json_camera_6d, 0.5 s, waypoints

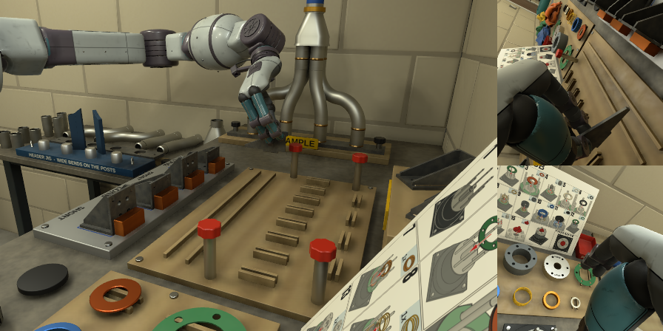R -341 -101 187, -2 94 33, 70 25 -67, 119, tips 21 -14 152, 30 130 154, 6 130 155. L 53 -66 767, 39 92 4, 42 -22 88, 0, tips 22 -48 152, 31 -66 154, 5 -67 154. Base. Camera 295, 2 -94 -33
{"right": {"position": [-0.341, -0.101, 0.187], "rotation": [0.711, -0.222, 0.668, 0.703, 0.249, -0.666], "gripper": 0.119, "thumb": [0.021, -0.014, 0.152], "index": [0.030, 0.130, 0.154], "middle": [0.006, 0.130, 0.155]}, "left": {"position": [0.053, -0.066, 0.767], "rotation": [-0.823, 0.323, 0.467, 0.416, -0.216, 0.883], "gripper": 0.000, "thumb": [0.022, -0.048, 0.152], "index": [0.031, -0.066, 0.154], "middle": [0.005, -0.067, 0.154]}, "base": [0.000, 0.000, 0.000]}

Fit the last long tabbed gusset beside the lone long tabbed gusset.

{"right": {"position": [-0.341, -0.101, 0.187], "rotation": [0.711, -0.221, 0.668, 0.703, 0.249, -0.666], "gripper": 0.119, "thumb": [0.021, -0.014, 0.152], "index": [0.030, 0.130, 0.154], "middle": [0.006, 0.130, 0.155]}, "left": {"position": [-0.120, -0.080, 0.807], "rotation": [-0.831, 0.314, 0.459, 0.412, -0.207, 0.887], "gripper": 0.000, "thumb": [0.024, -0.069, 0.144], "index": [0.030, -0.051, 0.148], "middle": [0.006, -0.060, 0.150]}, "base": [0.000, 0.000, 0.000]}
